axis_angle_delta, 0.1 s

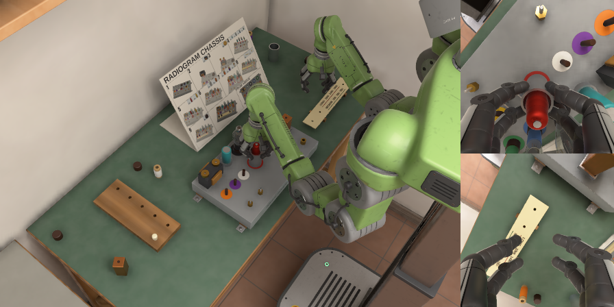R 459 -336 148, 0 0 -100, 83 56 0, 42, tips 18 -29 146, 18 29 147, -18 29 146, -18 -29 147. L 473 8 116, 0 1 -100, 71 71 0, 20, tips 19 17 145, 18 -19 145, -18 -18 145, -18 17 145. Base. Camera 5 778 1341, 35 -47 -81, -80 -60 1

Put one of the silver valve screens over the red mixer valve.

right position: 0.0 0.0 0.0; gripper: 4.2; thumb: 0.0 0.0 0.0; index: 0.0 0.1 0.0; middle: 0.0 0.0 0.0; ring: 0.0 0.1 0.0
left position: -0.1 0.0 -0.2; rotation: -0.77 -0.63 -0.07 0.1; gripper: 1.3; thumb: 0.0 -0.1 0.0; index: 0.0 0.2 0.0; middle: 0.1 0.2 0.0; ring: 0.1 -0.2 0.0
base: 0.0 0.0 0.0
